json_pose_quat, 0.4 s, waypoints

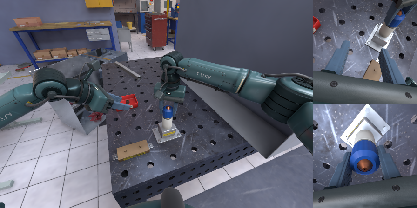R 516 0 143, -1 1 -100, 16 99 0, 42. L 464 167 216, 54 -54 -65, -70 -71 0, 50. Base. Head 6 39. Camera 115 8 506, 77 8 -63, 10 -100 0
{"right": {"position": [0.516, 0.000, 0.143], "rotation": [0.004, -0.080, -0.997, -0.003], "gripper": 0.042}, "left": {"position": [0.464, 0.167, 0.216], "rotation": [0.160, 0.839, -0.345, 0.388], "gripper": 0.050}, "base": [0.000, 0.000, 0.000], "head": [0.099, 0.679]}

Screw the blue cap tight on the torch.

{"right": {"rotation": [0.004, -0.506, -0.863, 0.002], "gripper": 0.031}, "left": {"position": [0.464, 0.168, 0.216]}}
